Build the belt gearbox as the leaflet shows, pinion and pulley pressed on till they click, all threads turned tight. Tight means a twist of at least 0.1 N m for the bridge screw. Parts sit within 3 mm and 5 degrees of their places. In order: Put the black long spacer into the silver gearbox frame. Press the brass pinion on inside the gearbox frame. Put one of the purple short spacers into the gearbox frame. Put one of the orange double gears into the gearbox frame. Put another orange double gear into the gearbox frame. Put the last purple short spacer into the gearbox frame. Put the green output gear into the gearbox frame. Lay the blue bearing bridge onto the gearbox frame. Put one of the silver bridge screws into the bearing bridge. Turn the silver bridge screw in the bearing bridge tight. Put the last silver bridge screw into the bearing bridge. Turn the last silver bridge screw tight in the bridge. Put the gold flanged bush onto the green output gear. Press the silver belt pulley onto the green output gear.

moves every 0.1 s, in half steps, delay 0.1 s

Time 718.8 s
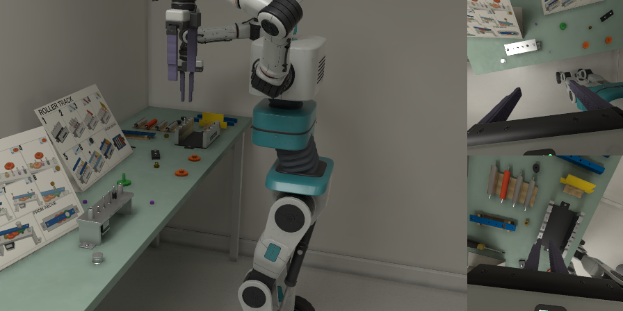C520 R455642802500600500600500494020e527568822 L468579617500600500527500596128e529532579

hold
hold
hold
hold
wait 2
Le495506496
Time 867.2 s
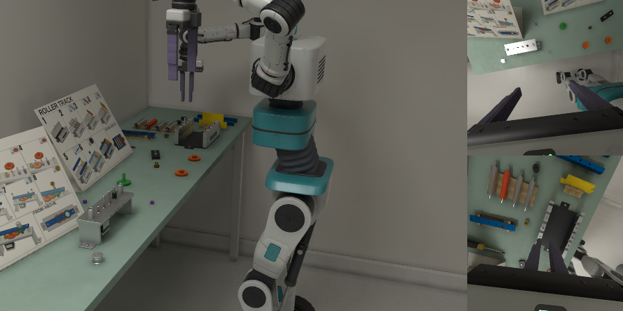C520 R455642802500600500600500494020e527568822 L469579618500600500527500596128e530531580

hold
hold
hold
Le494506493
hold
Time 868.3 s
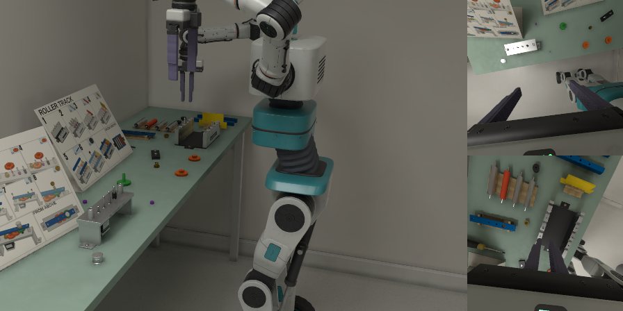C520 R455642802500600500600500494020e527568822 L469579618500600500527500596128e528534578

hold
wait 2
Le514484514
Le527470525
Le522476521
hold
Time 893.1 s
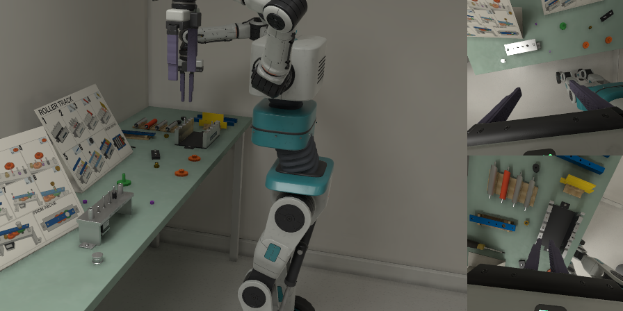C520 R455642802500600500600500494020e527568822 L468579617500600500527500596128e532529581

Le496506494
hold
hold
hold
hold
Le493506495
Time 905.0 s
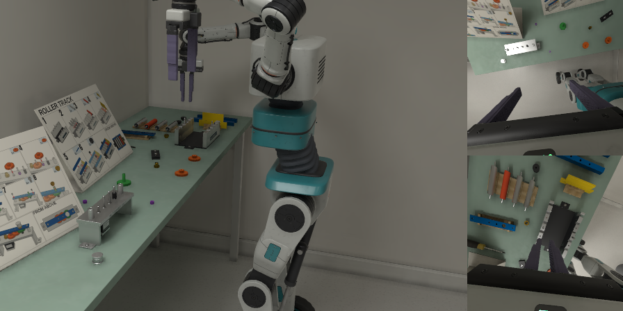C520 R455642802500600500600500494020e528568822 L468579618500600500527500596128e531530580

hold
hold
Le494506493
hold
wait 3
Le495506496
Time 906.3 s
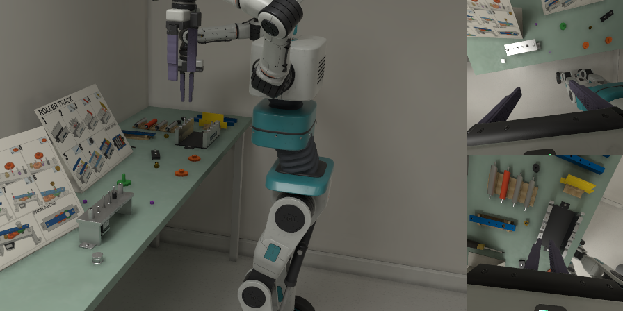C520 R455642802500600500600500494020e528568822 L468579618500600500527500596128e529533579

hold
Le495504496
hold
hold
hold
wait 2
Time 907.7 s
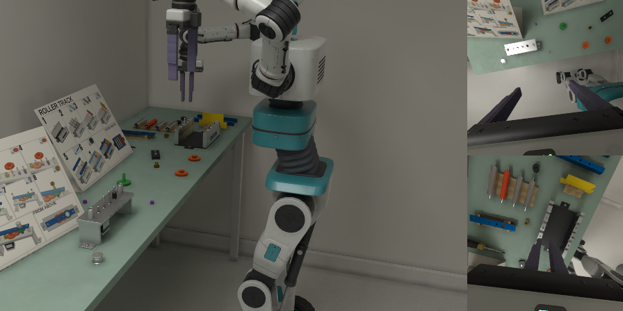C520 R455642802500600500600500494020e528568822 L469579618500600500527500596128e528534577

Le522472521
Le525472525
hold
hold
hold
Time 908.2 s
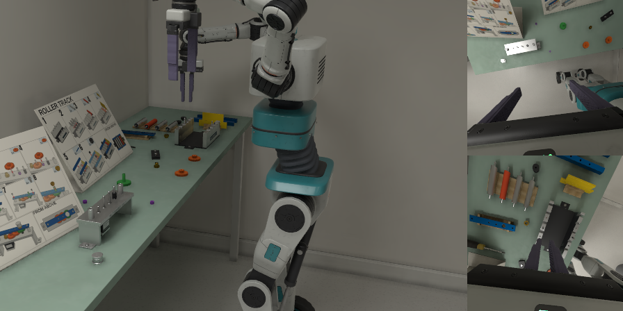C520 R455643802500600500600500494020e528568822 L469579618500600500527500596128e532530581

hold
hold
Le496506494
hold
hold
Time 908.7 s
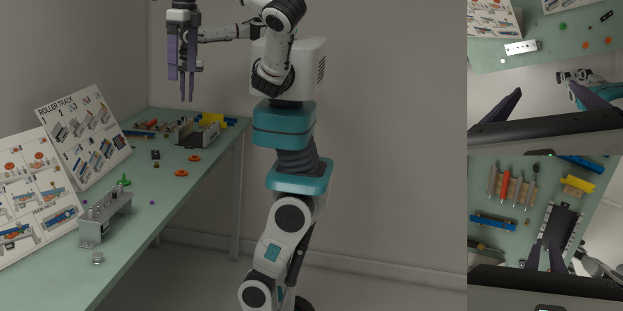C520 R455642802500600500600500494020e528568822 L468579618500600500527500596128e531530581

hold
hold
hold
Le492508493
hold
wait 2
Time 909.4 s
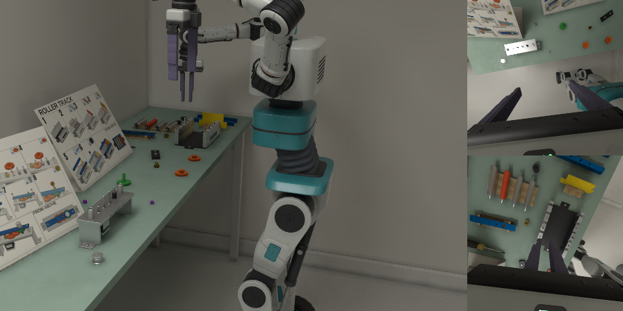C520 R455642802500600500600500494020e528568822 L469579618500600500527500596128e530531580

hold
hold
Le492508493
hold
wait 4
Le493508495
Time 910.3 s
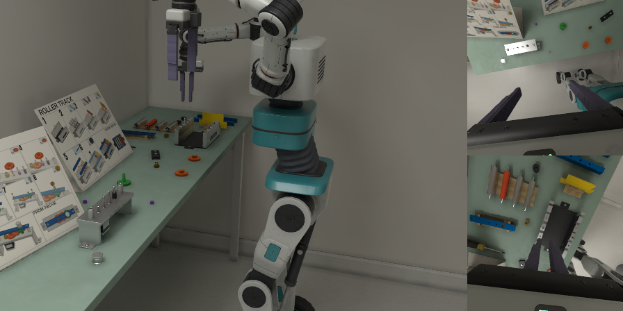C520 R455642802500600500600500494020e527568822 L468579618500600500527500596128e529532579

hold
hold
hold
hold
hold
Le495504496
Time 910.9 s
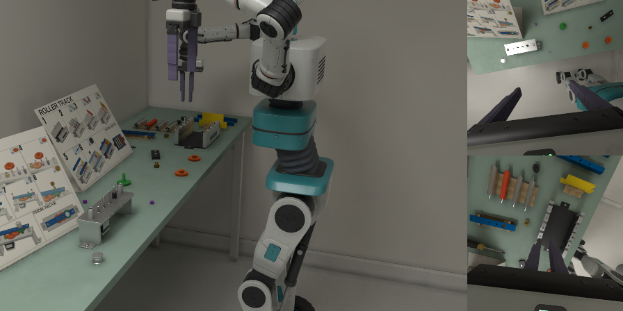C520 R455642802500600500600500494020e528568822 L469579618500600500527500596128e528533578

hold
hold
hold
hold
Le508490507
Le521476519
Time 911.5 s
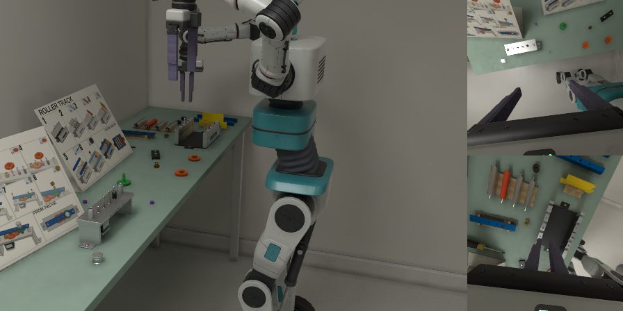C520 R455642802500600500600500494020e527568822 L468579618500600500527500596128e528534577

Le525472525
hold
hold
hold
hold
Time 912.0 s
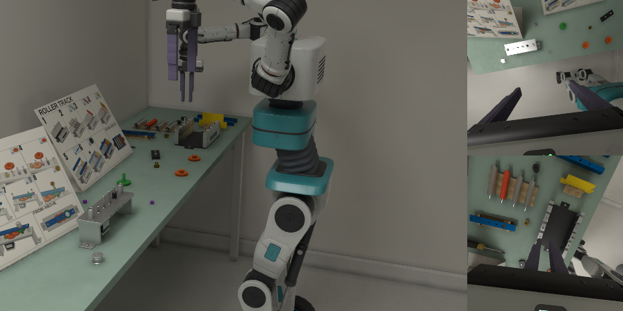C520 R455642802500600500600500494020e527568822 L468579617500600500527500596128e532530581

hold
hold
hold
Le495506496
hold
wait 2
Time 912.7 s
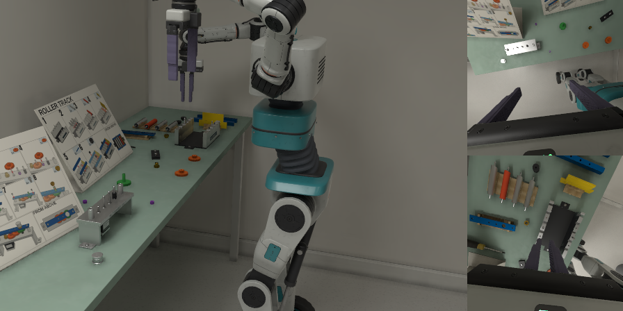C520 R455642802500600500600500494020e528568822 L468579618500600500527500596128e531530581

hold
hold
Le494506493
hold
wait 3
Le493506495
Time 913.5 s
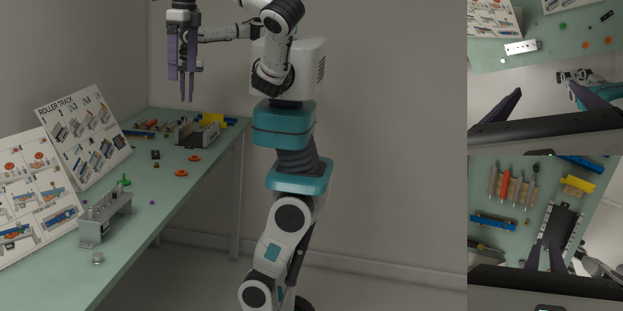C520 R455642802500600500600500494020e527568822 L469579618500600500527500596128e530531580

hold
hold
hold
Le495506496
hold
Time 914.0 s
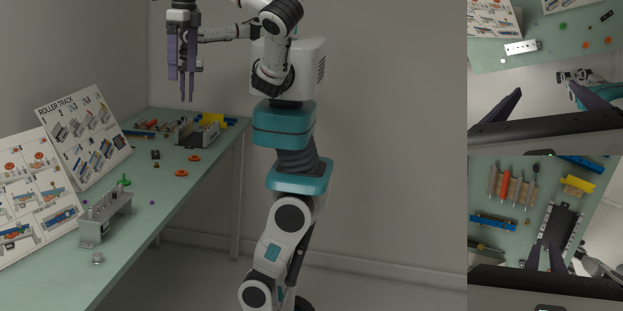C520 R455642802500600500600500494020e527568822 L469579618500600500527500596128e530532579

Le494506493
hold
hold
hold
hold
Le495506496
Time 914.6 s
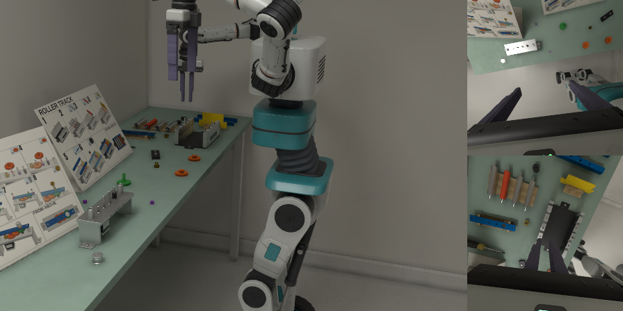C520 R455642802500600500600500494020e527568822 L469579618500600500527500596128e528533578

hold
hold
hold
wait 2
Le512484513
Le525470525
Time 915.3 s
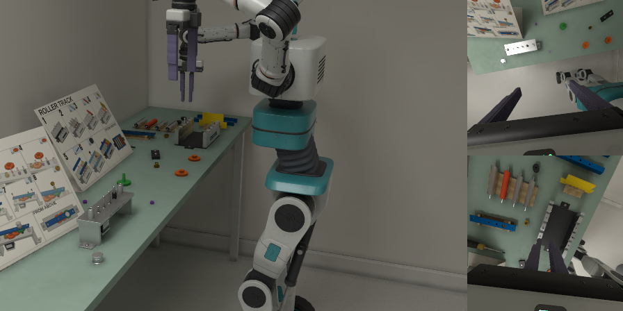C520 R455642802500600500600500494020e527568822 L468579618500600500527500596128e528534577

Le523474524
hold
hold
hold
hold
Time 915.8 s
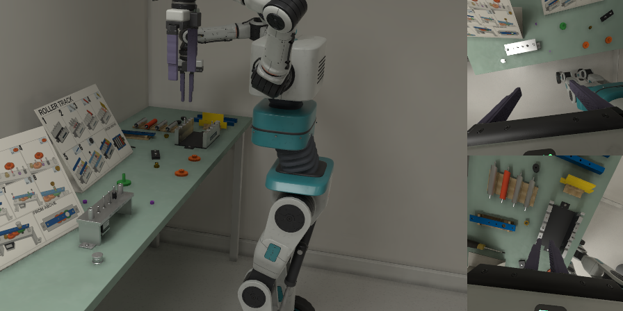C520 R455642802500600500600500494020e528568822 L468579617500600500527500596128e532529581

hold
hold
Le496506494
hold
hold
hold
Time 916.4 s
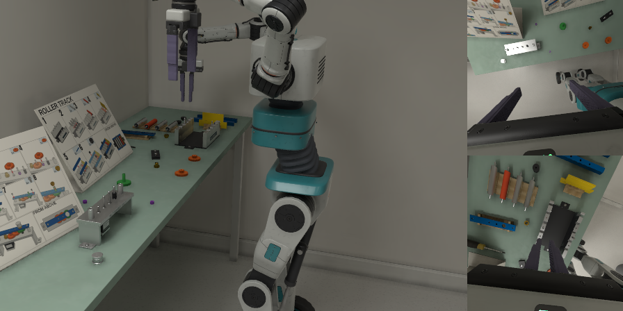C520 R455642802500600500600500494020e528568822 L468579617500600500527500596128e531530581

Le494506493
hold
hold
hold
Le495506496
hold
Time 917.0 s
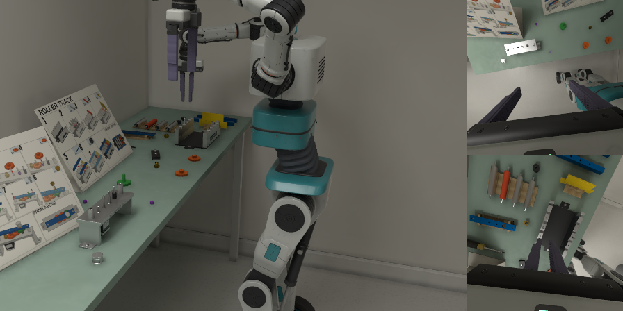C520 R455642802500600500600500494020e527568822 L469579618500600500527500596128e531531580

Le493506495
hold
hold
hold
Le495506496
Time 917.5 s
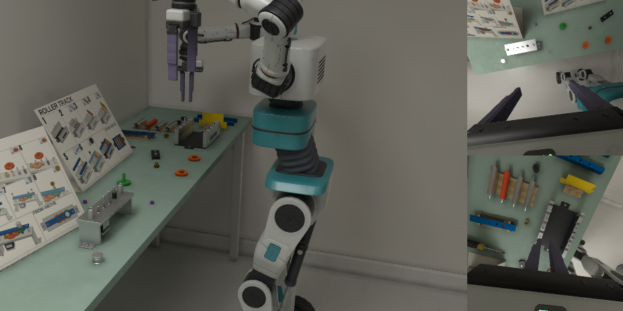C520 R455642802500600500600500494020e527568822 L468579618500600500527500596128e529532579

hold
hold
hold
hold
Le493506495
hold
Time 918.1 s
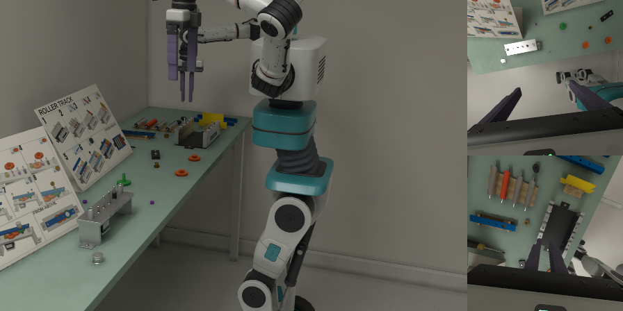C520 R455642802500600500600500494020e528568822 L469579618500600500527500596128e529533578

hold
hold
Le505494504
Le518480515
Le525472525
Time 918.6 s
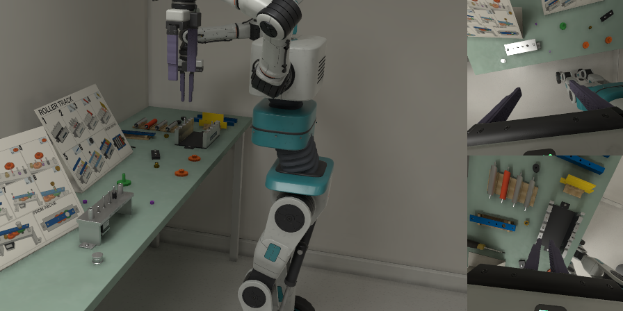C520 R455642802500600500600500494020e527568822 L468579617500600500527500596128e528533578

hold
Le508492507
hold
hold
hold
hold
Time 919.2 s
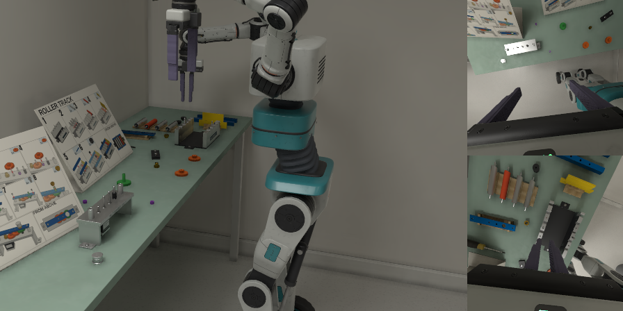C520 R455642802500600500600500494020e527568822 L469579618500600500527500596128e532529582

Le494506493
hold
hold
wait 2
Le495506496
hold
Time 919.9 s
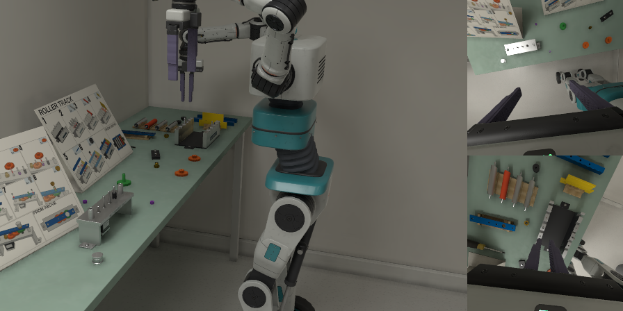C520 R455642802500600500600500494020e527568822 L468579618500600500527500596128e531530581

Le492508493
hold
hold
hold
hold
hold
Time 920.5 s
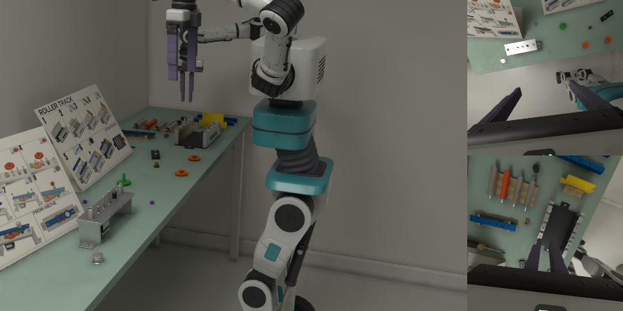C520 R455642802500600500600500494020e527568822 L469579618500600500527500596128e530532579

Le495506496
hold
hold
hold
Le495506496
hold
